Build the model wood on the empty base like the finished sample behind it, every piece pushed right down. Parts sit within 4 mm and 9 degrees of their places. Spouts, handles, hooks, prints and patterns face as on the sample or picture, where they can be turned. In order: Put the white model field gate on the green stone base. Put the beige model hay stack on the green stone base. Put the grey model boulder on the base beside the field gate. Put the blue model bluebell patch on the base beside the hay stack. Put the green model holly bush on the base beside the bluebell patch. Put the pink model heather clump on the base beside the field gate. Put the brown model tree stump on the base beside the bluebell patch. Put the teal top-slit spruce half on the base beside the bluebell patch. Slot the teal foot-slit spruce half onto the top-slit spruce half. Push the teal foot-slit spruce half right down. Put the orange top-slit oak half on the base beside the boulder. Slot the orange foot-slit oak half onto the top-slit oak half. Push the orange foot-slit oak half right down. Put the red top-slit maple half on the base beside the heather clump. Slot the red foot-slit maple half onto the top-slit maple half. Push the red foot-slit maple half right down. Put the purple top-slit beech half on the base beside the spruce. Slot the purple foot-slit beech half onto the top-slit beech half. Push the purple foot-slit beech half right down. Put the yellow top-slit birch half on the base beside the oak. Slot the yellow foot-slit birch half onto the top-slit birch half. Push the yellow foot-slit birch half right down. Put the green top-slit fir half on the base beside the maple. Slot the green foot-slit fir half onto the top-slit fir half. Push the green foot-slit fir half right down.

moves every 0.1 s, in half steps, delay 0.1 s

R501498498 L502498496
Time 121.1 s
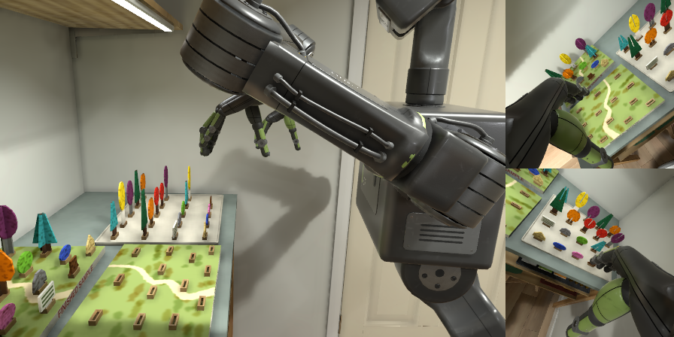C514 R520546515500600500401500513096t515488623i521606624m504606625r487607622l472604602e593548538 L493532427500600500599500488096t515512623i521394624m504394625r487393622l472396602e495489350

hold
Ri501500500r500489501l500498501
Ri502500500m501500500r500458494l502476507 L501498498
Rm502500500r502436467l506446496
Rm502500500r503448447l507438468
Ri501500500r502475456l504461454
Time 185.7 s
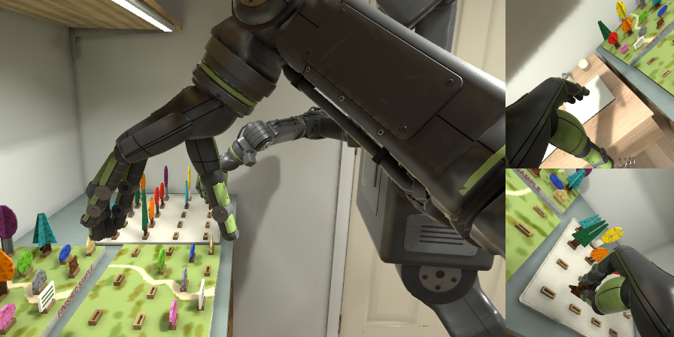C514 R473579482486597520401486497000t515539624i524551626m507552625r490542556l478542551e548533536 L481532329499600500599501488096t515512623i521394624m504394625r487393622l472396602e550523276

R510498397
R513498396
R513498396e406508431
R513500396
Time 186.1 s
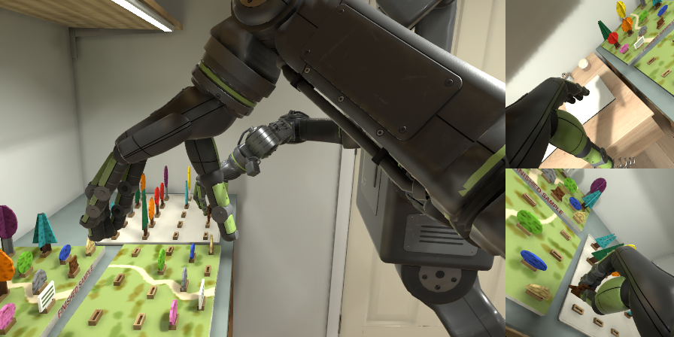C514 R475579459486597520401486497000t515539624i524551626m507552625r490543556l478542551e528535524 L481532329499600500599501488096t515512623i521394624m504394625r487393622l472396602e550523276

R510500397
R512504398500502500500
R510514406e435518406
R510526416e451518416
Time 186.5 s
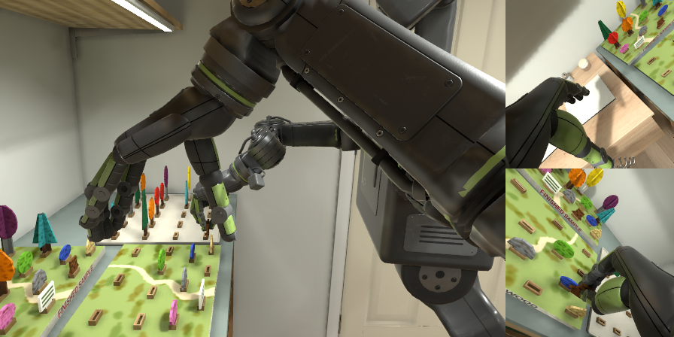C514 R476580437486597520401486498000t515539624i524551626m507552625r490543556l478542551e512538505 L481533329499600500599501488096t515512623i521394624m504394625r487393622l472396602e550523276

R508532444
R505534474
R504522495
R502506501
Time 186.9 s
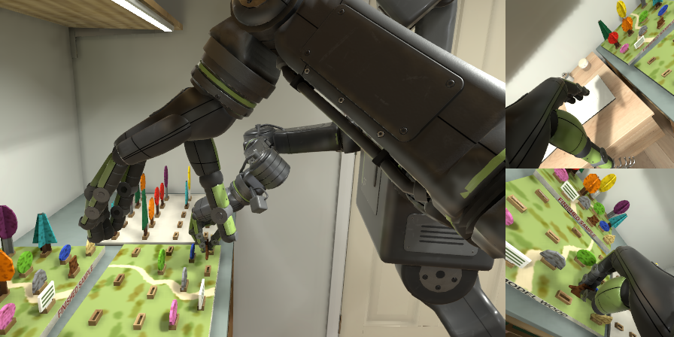C514 R477587429486597520401486498000t515539624i524551626m507552625r490543556l478542551e508543497 L481533329499600500599501488096t515512623i521394624m504394625r487393622l472396602e550523276

hold
hold
R504506502495502502500
R507516503489502504500
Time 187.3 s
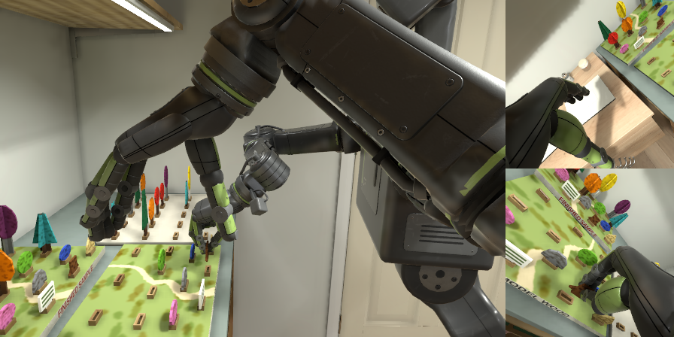C514 R477588429486597519401486499000t515539624i524551626m507552625r490543556l478542551e509543497 L481532329499600500599501488096t515512623i521394624m504394625r487393622l472396602e550523276

R506520505489502504500
R503516503
R502512501
R502508501
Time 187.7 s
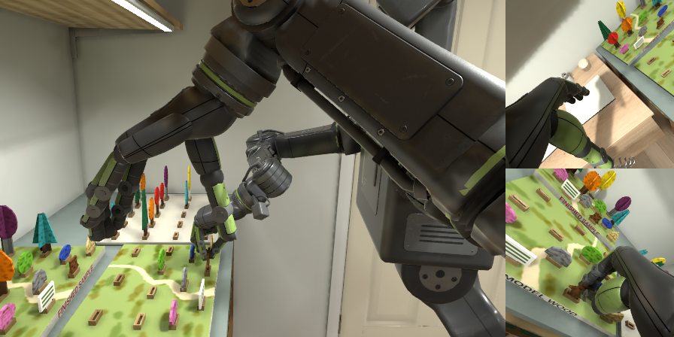C514 R478592429484598515401484500000t515539624i524551626m507552625r490543556l478542551e510546499 L481532329499600500599501488096t515512623i521394624m504394625r487393622l472396602e550523276

R502508501
R502510501
R502512501
R504516502
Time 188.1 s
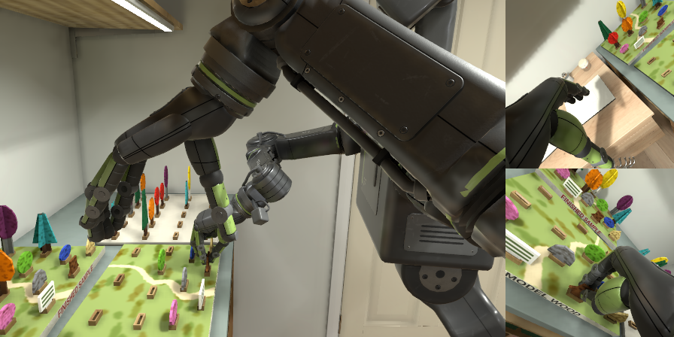C514 R477594429484598515401484500000t514539624i524551626m507552625r490543556l478542551e511548499 L481532329499600500599501488096t515512623i521394624m504394625r487393622l472396602e550523276

R505522503
R506528501t508538478i494478489
R504524500t507539477i493477488
hold
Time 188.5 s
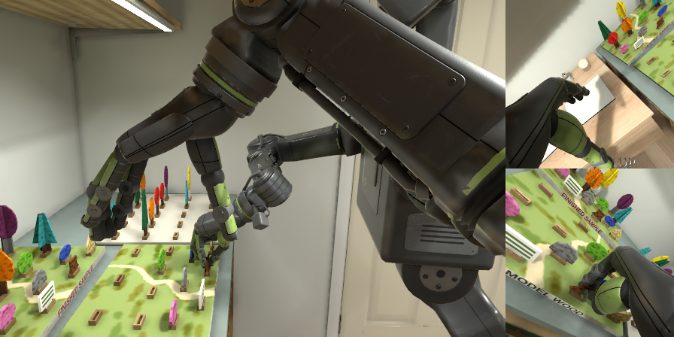C514 R477596429483597515402483501000t514540623i524551626m507552625r490543556l478542551e511549499 L481532329499600500599501488096t515512623i521394624m504394625r487393622l472396602e550523276

hold
R504508500t503521491i496488495m498490495e496494498
R503500499t499500500i499500500m500499500e496490500
R503498499t500498500i500502500m501502500
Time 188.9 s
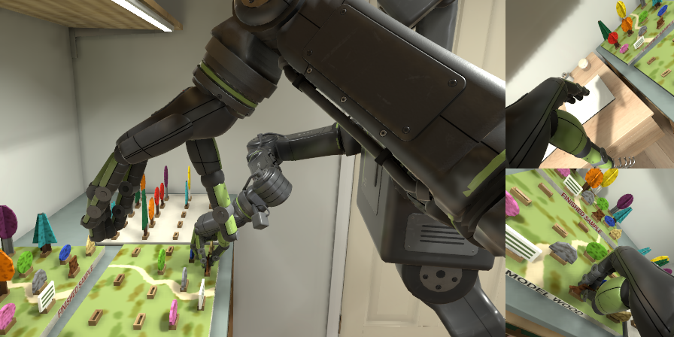C514 R477595429484598515401483500000t514538624i524552626m506553625r490543556l478542551e510548499 L481533329499600500599501488096t515512623i521394624m504394625r487393622l472396602e550523276

R504494502t500496500i500504500m501504500
R504476502t501491499i500512499m500511499r500499502l500499501
R501452503t501486500i500517499m500515500r500498506l501498505
R491430511500498500500t501491500i500513499m500511500r500499504l500499504
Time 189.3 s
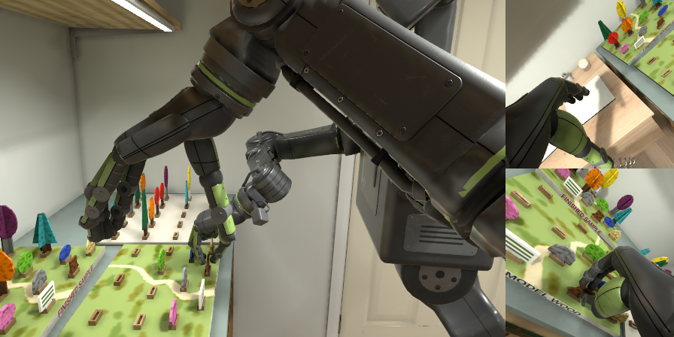C514 R477591429484598514401484500018t514530624i524562625m507563625r490541558l478540552e510546499 L481532329499600500599501488096t515512623i521394624m504394625r487393622l472396602e550523276

R474418523498498499500t501496501i500506500m500505501r500499503l501498504
R451422539496498498500r500499505l501499504e513452539
R434438553496498500500i500499500l501499504e523456550
R422458563496498500500t500501500r500500504l500501503e528470548
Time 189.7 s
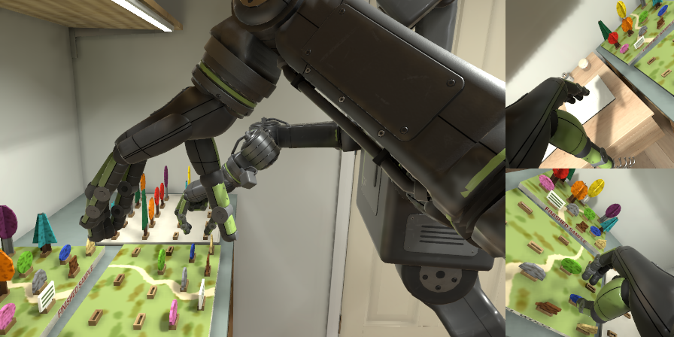C514 R468575436485598512401485499028t515525624i524568625m507568626r490540564l479539558e513536507 L481532329499600500599501488096t515512623i521394624m504394625r487393622l472396602e550523276

R417470565494498499500l500500501e529484542
R414482566494498499500l500500501e524488533
R414490568494498499500r500500501
R414494568493498501500
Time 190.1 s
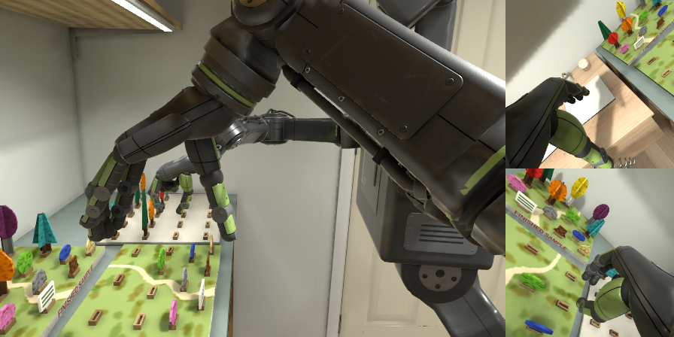C514 R449571450486599508401486498027t515526624i524568625m507568626r490540566l478539559e518533514 L481533329499600500599501488096t515512623i521394624m504394625r487393622l472396602e550523276

R414494568495498502500
R414498568495498502500
R413498565493496501500
R413498565e487494485
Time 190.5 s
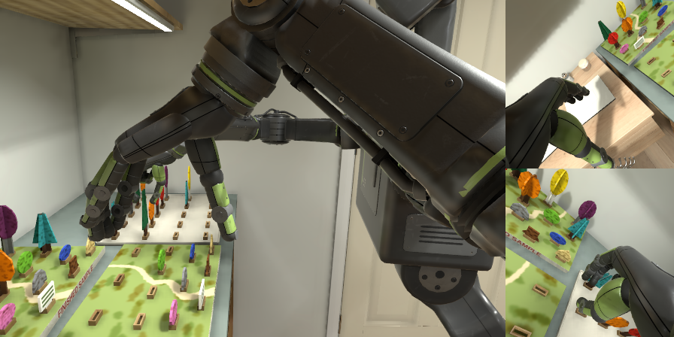C514 R430571465486599503401486496027t515526624i524568625m507568626r490540566l478539560e519534515 L481532329499600500599501488096t515512623i521394624m504394625r487393622l472396602e550523276

R414500566496498500500
R415502565496498500500
R422508559496498500500
R446518541
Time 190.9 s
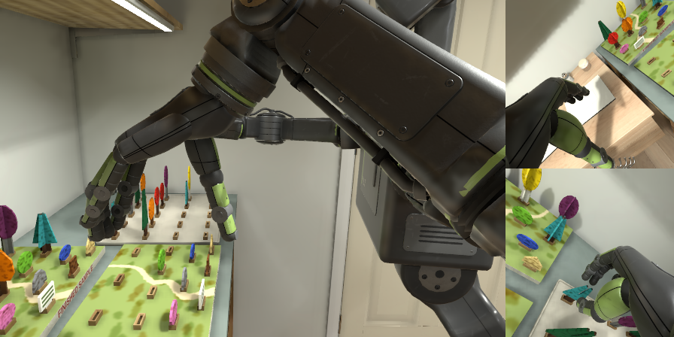C514 R412571479487599500401487495027t515526624i524568625m507568626r490540566l478539560e513533508 L481532329499600500599501488096t515512623i521394624m504394625r487393622l472396602e550523276

R472526522499500502500
R490518508
hold
R503500499
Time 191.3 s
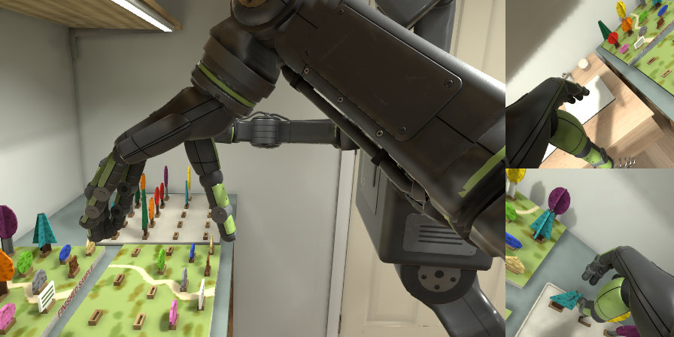C514 R408575482486599499401486495027t515526624i524568625m507568626r490540566l478539560e511535505 L481532329499600500599501488096t515512623i521394624m504394625r487393622l472396602e550523276

hold
hold
hold
R502514501t500505500i500496500m500494500
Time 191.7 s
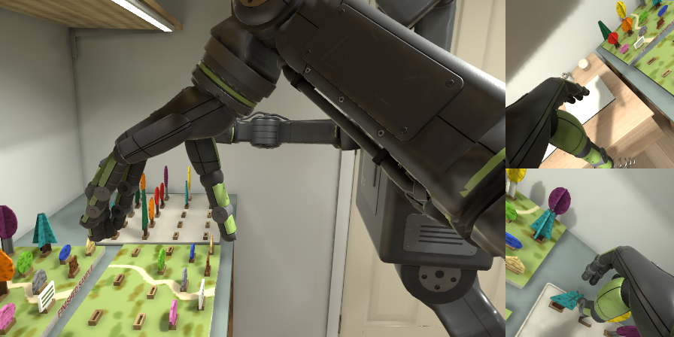C514 R408575482486599500401486495027t515526624i524568625m507568626r490540566l478539560e511535505 L481532329499600500599501488096t515512623i521394624m504394625r487393622l472396602e550523276

R502530501500498500500
R502538501i500496500m500494499
R504534502t500504500i500496500m499494499
R504526502t500504500i500496500m500495500
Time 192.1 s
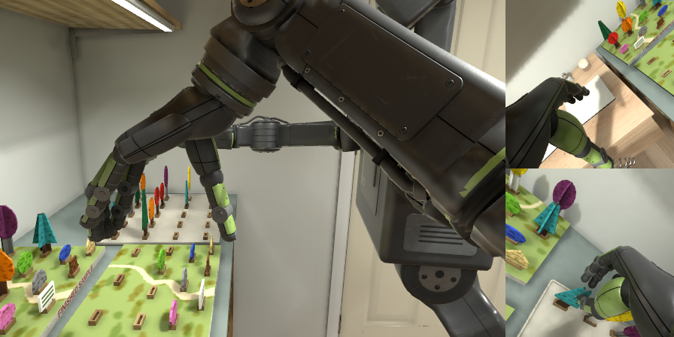C514 R408583481487599499401487494016t515531624i524563625m507561625r490540566l478539560e512539505 L481532329499600500599501488096t515512623i521394624m504394625r487393622l472396602e550523276

R504516502t500504500i500496500m500496500
R504508502t500504500i500496500m500496500
R502502501t500504500i500496500m500495500
Rt500504500i500496500m500495500
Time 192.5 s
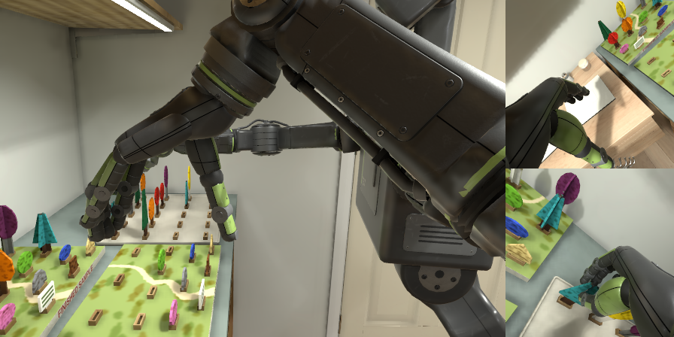C514 R408586481486599500401486494006t515536624i524558625m506555625r490540566l478539560e512540504 L481532329499600500599501488096t515512623i521394624m504394625r487393622l472396602e550523276

Rt500505500i500495500m500495500
Rt499500500i500495500m499500500
R504494502i499495500m500500499
R504480502t501510497i499497499m499495498r500500499
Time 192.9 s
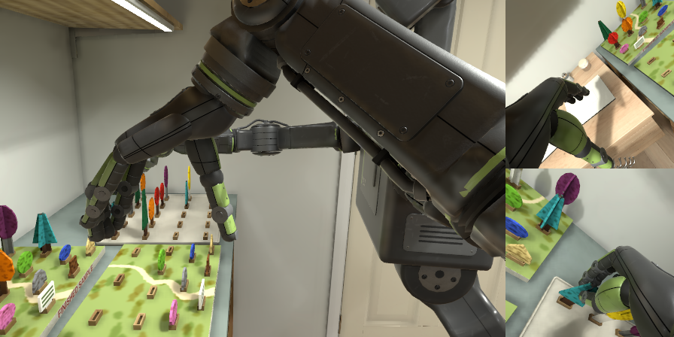C514 R408585481486599500401486494002t515536625i524553626m506554626r490540566l478539560e512540504 L481532329499600500599501488096t515512623i521394624m504394625r487393622l472396602e550523276

R504458500t503527489i497491496m499487494r500500497l501501498e500478504
R517434492t506540478i496485491m498481489e506466516
R534422483500502500500t506541475i495481489m498480487r500500497l501501497e511464525
R560430466t506540476m498480487r500500497e523470537
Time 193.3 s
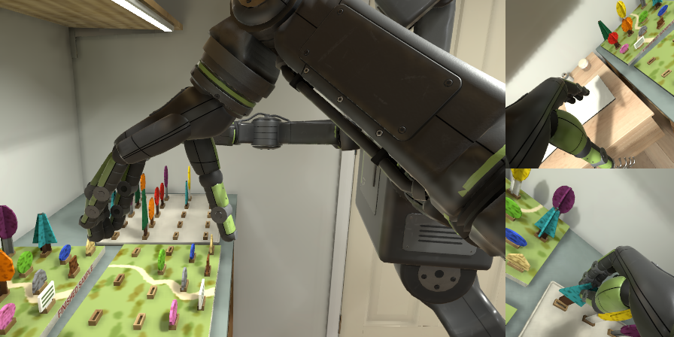C514 R411573479486599500401486495000t515540624i525553625m506552625r490540563l479540557e513534508 L481533329499600500599501488096t515512623i521394624m504394625r487393622l472396602e550523276

R579446453t506539477l500500498
R591470445499502497500r500500497l500500498
R596482440l500500498
R596494439r500501497l500501498
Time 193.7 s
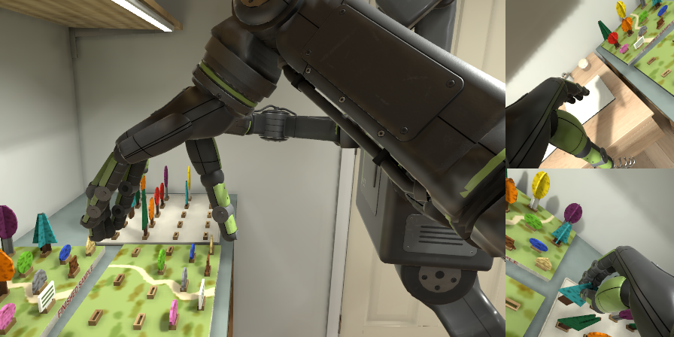C514 R429565468486599500401486496000t515540624i524553625m507552625r490540560l479540555e519531516 L481532329499600500599501488096t515512623i521394624m504394625r487393622l472396602e550523276

R596502440501502498500e515500516
R595516442m497479487r500501497l500501498e512504512
R585526449e506510505
R558536465499500497500e501516498
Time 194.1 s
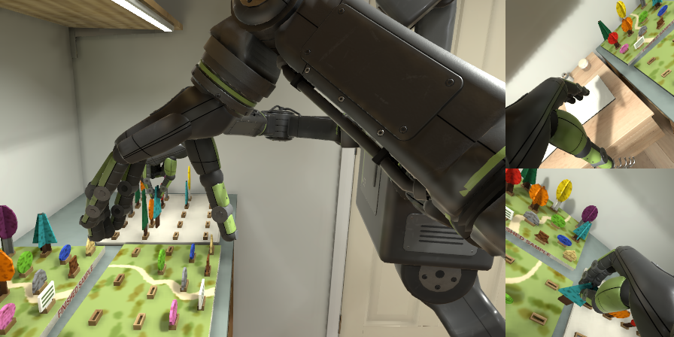C514 R448568455486599500401486497000t515540624i524553625m507552625r490541557l478541552e522532519 L481532329499600500599501488096t515512623i521394624m504394625r487393622l472396602e550523276

R531538481r500501499l500501498
R512526492498500499500
hold
Rm497479486r500501499
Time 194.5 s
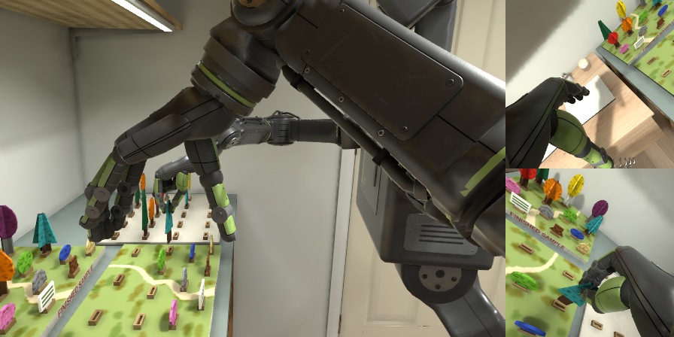C514 R452574452487599499401487498000t515540624i524553625m507552625r490542556l478542551e523535519 L481533329499600500599501488096t515512623i521394624m504394625r487393622l472396602e550523276

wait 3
R503498503
R502498505
hold
hold
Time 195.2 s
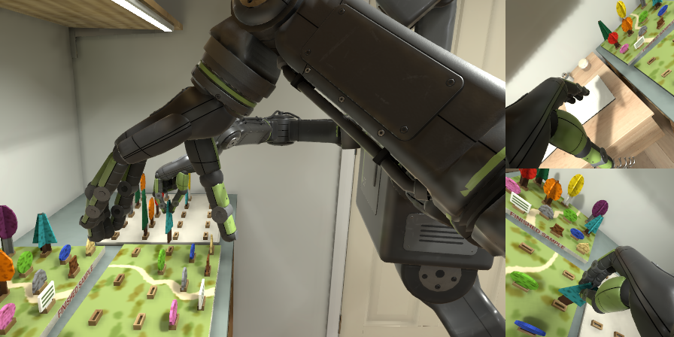C514 R452574453487599500401487498000t515540624i524553625m507552625r490543556l478542550e523535519 L481532329499600500599501488096t515512623i521394624m504394625r487393622l472396602e550523276

hold
R501508503504492500500
R498516504507484499500
R500520504507488499500
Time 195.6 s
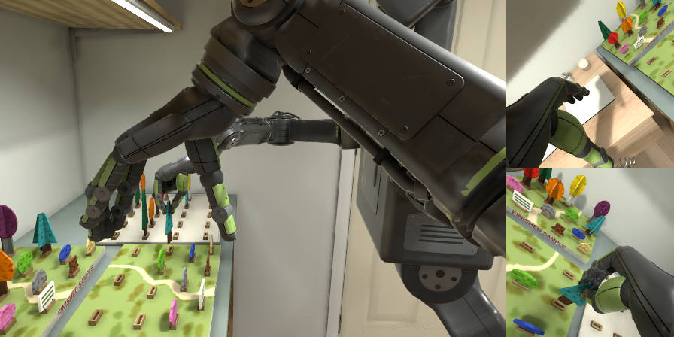C514 R451575453487599502401487491000t515540624i524553625m507552625r490543556l478542550e523535520 L481532329499600500599501488096t515512623i521394624m504394625r487393622l472396602e550523276

R501516503
R502512501
R502508501
R504508502
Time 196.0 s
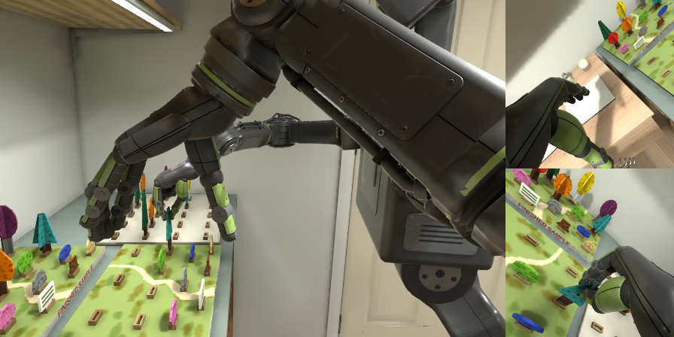C514 R451579453487599503401488490000t515540624i524553625m507552625r490543556l478542550e523537519 L481532329499600500599501488096t515512623i521394624m504394625r487393622l472396602e550523276

R504510502
R502512501
R502516501
R504522502
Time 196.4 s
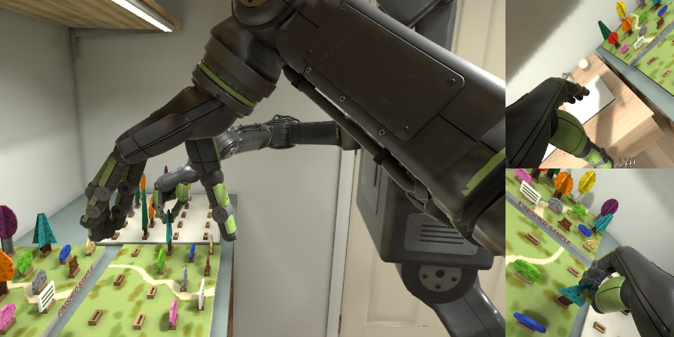C514 R451581453487599503401487490000t515540624i524553625m506552625r490543556l478542550e523538519 L481532329499600500599501488096t515512623i521394624m504394625r487393622l472396602e550523276

R505524503
R505520504
R505518504499500497500
hold
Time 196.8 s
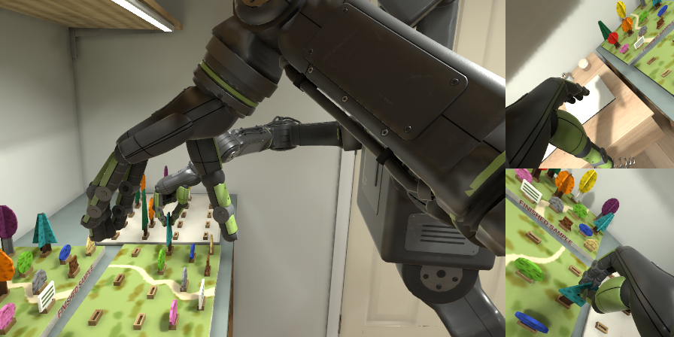C514 R451582453486599503401486489000t515541624i524553625m506552625r490543556l478542550e524539519 L482532329499600500599501488096t515512623i521394624m504394625r487393622l472396602e550523276

Rt506538478i495481491m497478486
Rt504530485i496485493m498483489
R503508503t501511496i499495498m499494497
R503500503t500499500i501501500m500501500
R501498503t500497500i500503500m500503500
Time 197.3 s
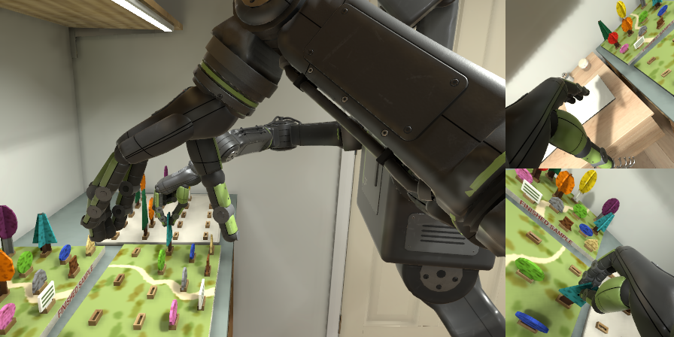C514 R451582453487599502401487489000t516540624i525554625m506552625r490543556l478542550e524539519 L481532329499600500599501488096t515512623i521394624m504394625r487393622l472396602e550523276

R501494503t500495500i500505500m500505500
R501476503t500487500i501514500m500516500r500500503l501498503
R503456503t500487500i499512500m500514500r500499503l501497504e498474504
R504442511t500492500i499507500m500509500r500498507l500499504e501466507
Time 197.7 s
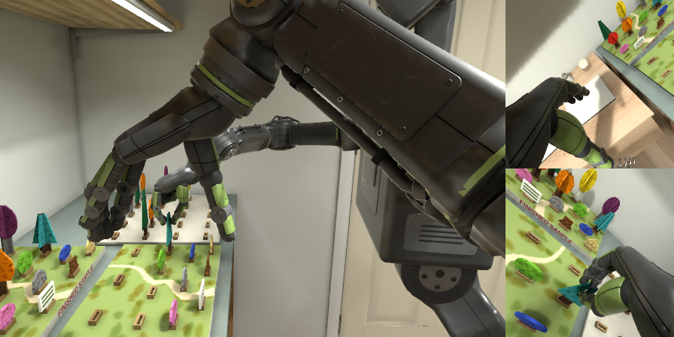C514 R451579453487599502401488490017t515531624i525563625m506563625r490542557l478541552e523536520 L481532329499600500599501488096t515512623i521394624m504394625r487393622l472396602e550523276

R502440525r500499504l500499503e509468513
R498452556
R496468586r500500502l500500502
R494486603497502501500l500500502
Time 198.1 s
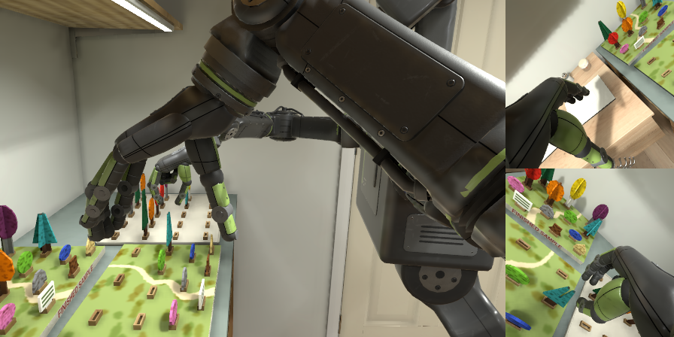C514 R451568461487599503401488490027t515526624i524567625m506568625r490541562l478539556e529531525 L481532329499600501599501488096t515512623i521394624m504394625r487393622l472396602e550523276

R495492608r500500502
R496498608r500500502l501500502
R495498608499502502500r500500502e554492531
R495498608
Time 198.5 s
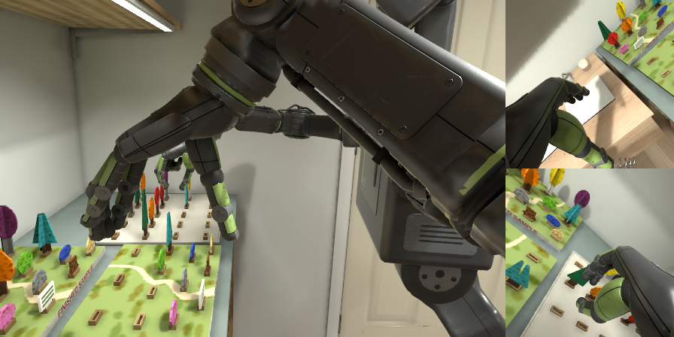C514 R450567484487599501401487491027t515526624i524567625m506568625r490541564l478539558e541531533 L481532329499600500599501488096t515512623i521394624m504394625r487393622l472396602e550523276

R495498608497502501500r500499501l500500501
R495498608
R495498608498502499500
R495498608500504500500
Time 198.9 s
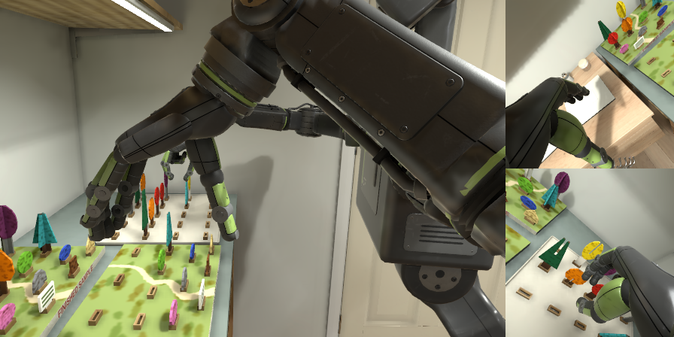C514 R448567507487599500401487492027t515526624i524567625m506568625r490540566l479540559e550531537 L481532329499600500599501488096t515512623i521394624m504394625r487393622l472396602e550523276

R495500606499502502500
R495504606499502502500
R496510604
R496524595e496504498
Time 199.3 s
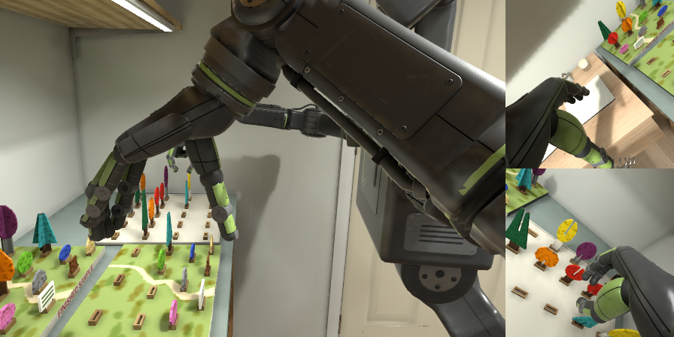C514 R447568530487599499401487494027t515526624i524567625m506568625r490540566l478540559e552532538 L481532329499600500599501488096t515512623i521394624m504394625r487393622l472396602e550523276

R496538582499502502500e493508497
R498542552e495512497
R503540523
R502522505
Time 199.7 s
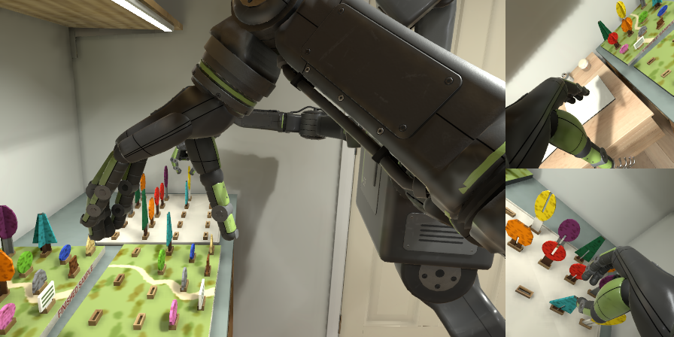C514 R446576545486599499401486495027t515526624i524567625m506568625r490540566l478540559e551534537 L481532329499600500599501488096t515512623i521394624m504394625r487393622l472396602e550523276

R502504501
hold
hold
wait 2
R502498496
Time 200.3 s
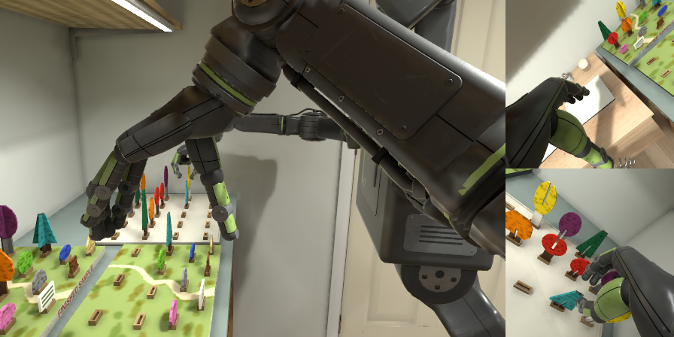C514 R446578546486599499401486495027t515526624i524567625m506568625r490540566l478540559e551534537 L481532329499600500599501488096t515512623i521394624m504394625r487393622l472396602e550523276

hold
hold
hold
R504510500t500504500i500496500m500495500
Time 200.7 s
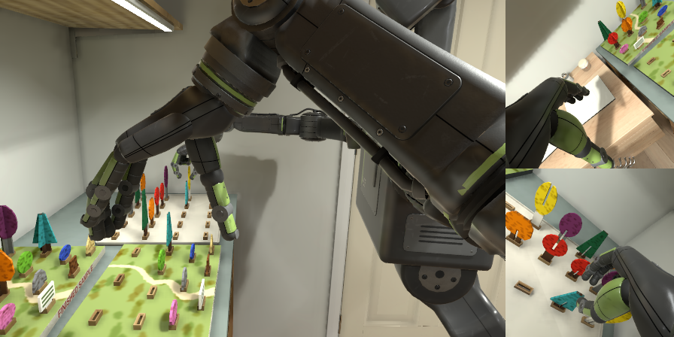C514 R446578545486599499401486495027t515526624i524567625m506568625r490540566l478540559e551534537 L481532329499600500599501488096t515512623i521394624m504394625r487393622l472396602e550523276

R504524500
R504530500i500496500m500495500
R503528499t499504500i500496500m500495500
R503520499i500496500m500495500
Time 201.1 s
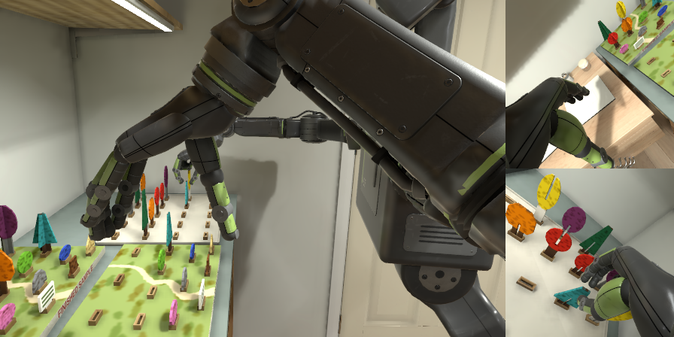C514 R447584545486599499401486495017t515530624i524563625m506562625r490540566l478540559e551536537 L481532329499600500599501488096t515512623i521394624m504394625r487393622l472396602e550523276

R503510499t500503500i500496500m500495500
R503504499t500504500i500496500m500495500
Rt500504500i500496500m500495500
Rt500504500i500496500m500495500
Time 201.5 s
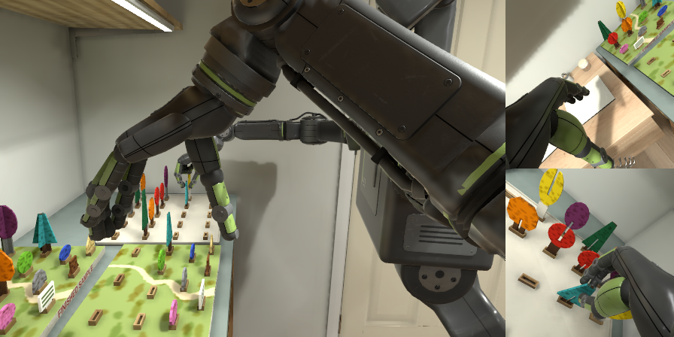C514 R447586545486599499401486495007t515535624i524558625m506556626r490540566l478540559e551537537 L481532329499600500599501488096t515512623i521394624m504394625r487393622l472396602e550523276

Rt500504500i500495500m500495500
Rt500504500i500495500
R501494498t500499500i500495500m500499499
R501480498t501515495i498494498m499492496r500500499l500500499
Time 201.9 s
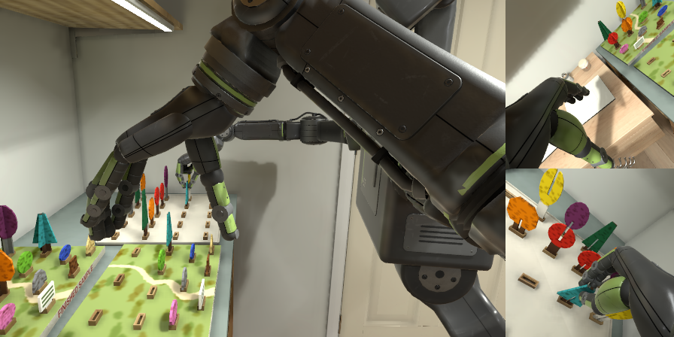C514 R447586545486599499401486495002t515536625i525553626m507553626r490540566l478540559e551537537 L481532329499600500599501488096t515512623i521394624m504394625r487393622l472396602e550523276

R501460498500498500500t504530486i496488494m498485491r500500497l500500498
R503432495500486500500t506541476i495483490m498480487l501500497
R504414486500474500500t506539477r500500497
R504406473500468500500t505539478i496481490m497480488r500500497l501501498
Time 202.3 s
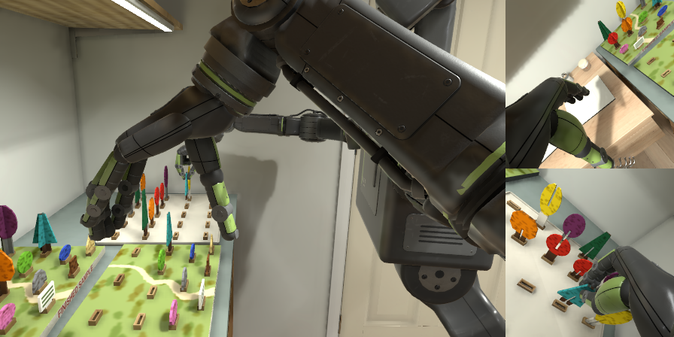C514 R447574544486599498402486486000t515540623i523553625m506551625r490540563l479540556e550534537 L481532329499600500599501488096t515512623i521394624m504394625r487393622l472396602e550523276

R503408460500464500500t505537478i496479489m498479487r500500497l500500498e481468493
R504418444500462500500r500500497l500500498e477470492
R506430434500462500500r500500497l500500498
R507446426500462500500
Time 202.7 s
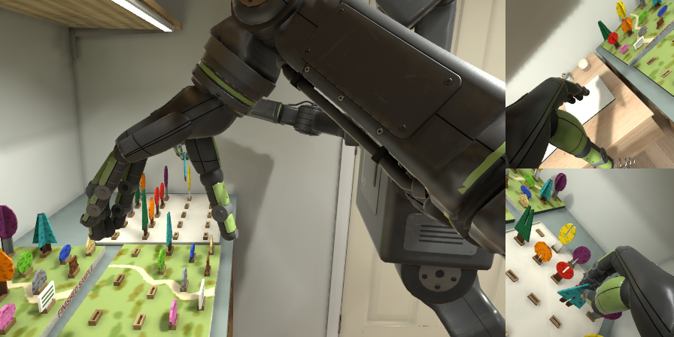C514 R447557533487599494410486460000t515540623i523553625m506551625r491540559l479540554e546528535 L481532329499600500599501488096t515512623i521394624m504394625r487393622l472396602e550523276

R506456424500462500500r500501498l500501498
R505468421500462500500
R505476417500462500500
R506482415498464499500r499501499l500501499
